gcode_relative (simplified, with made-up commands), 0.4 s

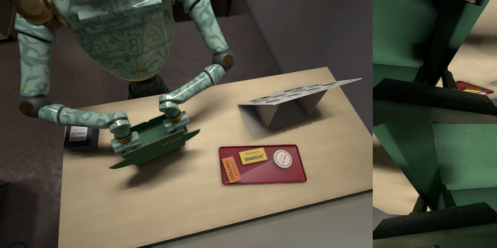R 478 -167 36, 41 -9 -91, -8 99 -14, 33. L 457 91 33, 40 15 -91, -7 99 13, 33. Base. Camera 724 -5 853, -35 15 -92, 35 94 2

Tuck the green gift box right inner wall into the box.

T1 G91 G1 X-0.6 Y6.5 Z-20.2 A-0.5 B-0.4 C0.3 S30.4
T2 G91 G1 X0.5 Y-7.1 Z-21.6 A0.8 B-0.1 C0.1 S29.5
